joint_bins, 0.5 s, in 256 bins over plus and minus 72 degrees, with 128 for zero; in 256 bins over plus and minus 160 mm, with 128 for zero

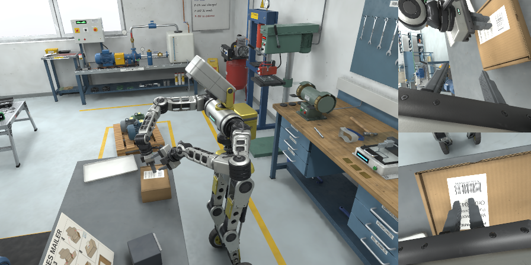R joints 94 12 -111 75 110 -78 60, 454 -34 102, -20 1 -98, 4 100 0, 16. L joints 94 68 -98 129 68 -33 115, 451 123 245, 55 -60 -58, -39 42 -82, 59. Torso joints 487. Base. Camera 588 1305 1007, -26 -85 -46, -95 31 -3

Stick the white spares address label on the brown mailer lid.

131 132 130 137 128 127 134 36 128 128 128 128 128 128 128 138 128 128 128 128
